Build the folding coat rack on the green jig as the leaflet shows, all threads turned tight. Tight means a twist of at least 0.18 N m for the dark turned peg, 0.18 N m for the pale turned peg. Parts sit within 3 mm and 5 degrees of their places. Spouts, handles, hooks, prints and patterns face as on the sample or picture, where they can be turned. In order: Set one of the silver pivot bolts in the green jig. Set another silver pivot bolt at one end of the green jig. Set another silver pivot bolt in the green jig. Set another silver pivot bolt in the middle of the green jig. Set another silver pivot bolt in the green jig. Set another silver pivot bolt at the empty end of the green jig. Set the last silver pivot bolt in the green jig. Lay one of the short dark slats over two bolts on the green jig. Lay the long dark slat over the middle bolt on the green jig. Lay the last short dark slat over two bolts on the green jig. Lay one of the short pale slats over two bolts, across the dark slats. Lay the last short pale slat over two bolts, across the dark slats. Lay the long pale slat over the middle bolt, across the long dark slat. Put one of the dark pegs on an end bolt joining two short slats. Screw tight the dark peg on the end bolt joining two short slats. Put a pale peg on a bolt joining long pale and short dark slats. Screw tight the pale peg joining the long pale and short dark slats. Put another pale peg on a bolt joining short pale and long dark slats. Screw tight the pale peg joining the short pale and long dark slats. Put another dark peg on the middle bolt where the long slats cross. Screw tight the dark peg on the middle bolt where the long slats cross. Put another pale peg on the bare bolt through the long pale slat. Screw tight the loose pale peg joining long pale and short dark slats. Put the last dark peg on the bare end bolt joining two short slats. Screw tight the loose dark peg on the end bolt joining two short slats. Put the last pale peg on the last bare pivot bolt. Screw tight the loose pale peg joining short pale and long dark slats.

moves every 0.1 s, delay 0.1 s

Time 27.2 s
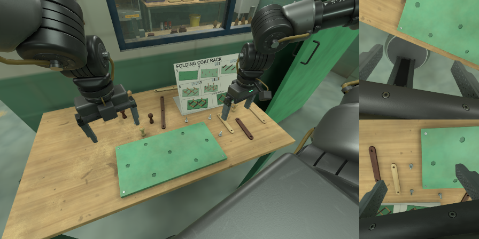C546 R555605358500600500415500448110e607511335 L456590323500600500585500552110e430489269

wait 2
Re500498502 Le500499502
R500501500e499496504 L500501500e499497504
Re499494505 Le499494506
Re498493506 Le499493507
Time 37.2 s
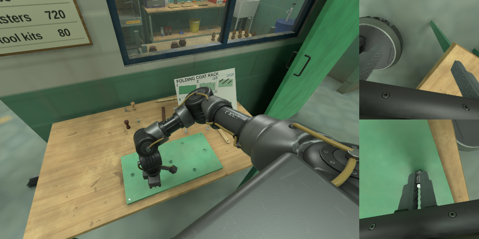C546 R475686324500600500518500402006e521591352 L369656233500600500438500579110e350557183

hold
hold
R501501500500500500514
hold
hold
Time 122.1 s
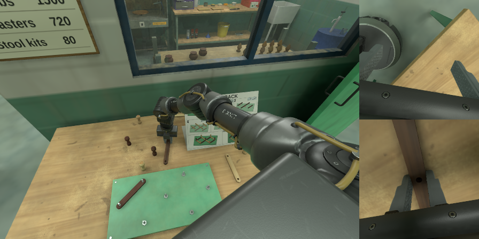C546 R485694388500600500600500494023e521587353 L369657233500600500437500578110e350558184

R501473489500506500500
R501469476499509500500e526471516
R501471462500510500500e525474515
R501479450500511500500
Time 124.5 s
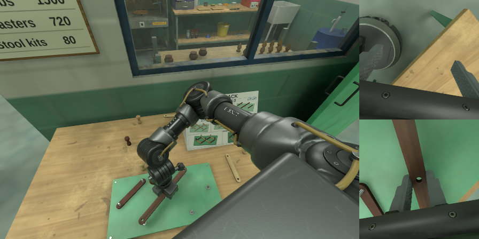C546 R486680310500600499578500437023e521586354 L369657233500600500437500578110e350558184

R500508501
R501506500500499500500
R501505499
R500503500
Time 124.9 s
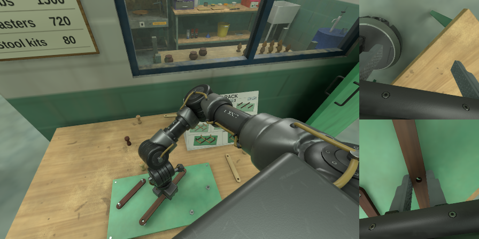C546 R486683310500600499578500438023e521589353 L369657233500600500437500578110e350558184

hold
R500500500
hold
hold
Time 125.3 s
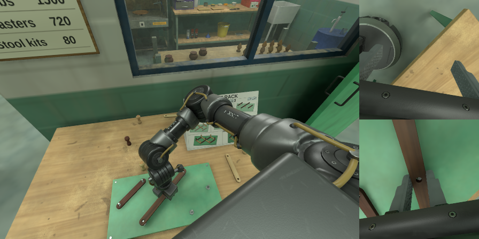C546 R486684310500600499578500438023e521589353 L369657233500600500437500578110e350558184

R500504500
R500509500
R501512500
R501512500
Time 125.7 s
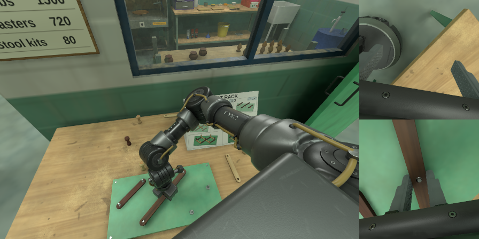C546 R486687310500600499578499438023e522591352 L369657233500600500437500578110e350558184

R500510500
R500507500
hold
hold
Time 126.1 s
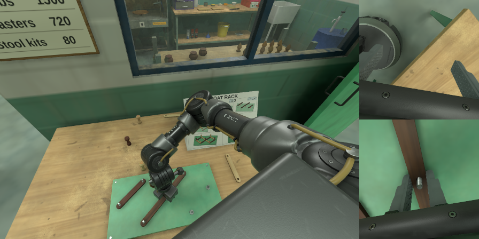C546 R486690310500600500578500438023e522593351 L369657233500600500437500578110e350558184

hold
R500500500
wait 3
R500500500500500500513
hold
hold
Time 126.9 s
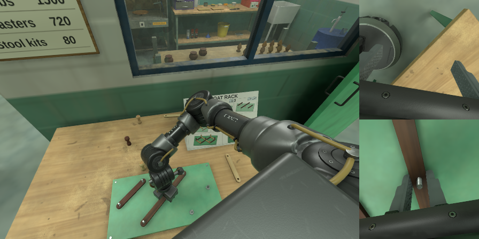C546 R486690310500600499578500438033e522593351 L369657233500600500437500578110e350558184

hold
R500499500500500500508
R500494500
R500486500
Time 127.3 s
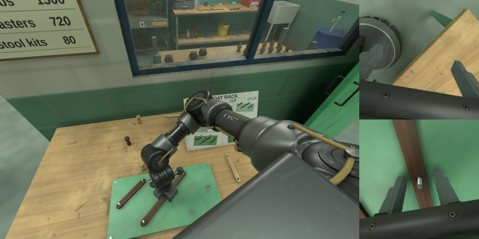C546 R486689310500600499578499438044e522593351 L369657233500600500437500578110e350558184

R500474500
R500465500
R500467500e491471507
R500476500e488470505
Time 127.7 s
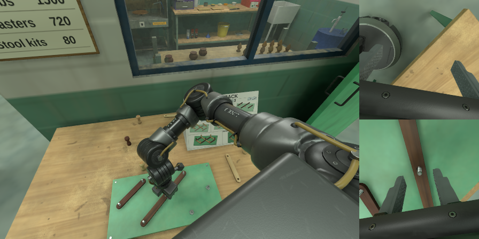C546 R486677310500600500578500438044e520584354 L369657233500600500437500578110e350558184

R501487500e491480502
hold
hold
R500500500
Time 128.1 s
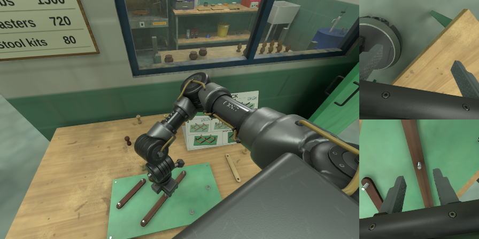C546 R486673310500600500578500438044e518578355 L369657233500600500437500578110e350558184

hold
B499500498
B496500491
B491500479
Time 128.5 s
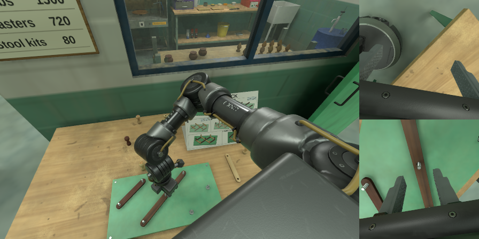C546 R486673310500600499578499438044e518578355 L369657233500600500437500578110e351558184

B485500466
L502498500 B479501454
R503500499 L502498501 B475501443
L502499501 B471502435
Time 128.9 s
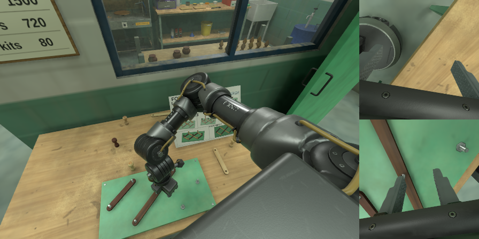C546 R486673310500600499578499438044e515578356 L369657233500600500437500578110e351558181

R501500500 B468502429
B466502425
R501499499 B465503422
B464503420
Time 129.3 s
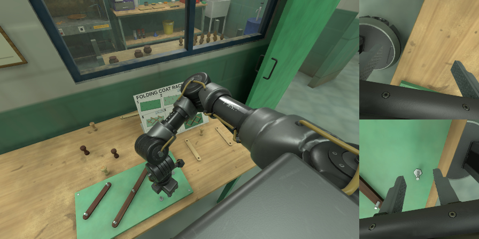C546 R486673310500600499578499438044e519578355 L369657233500600500437500578110e350558184

B465503422
R500500500 B467503428
B469502432
B472502440
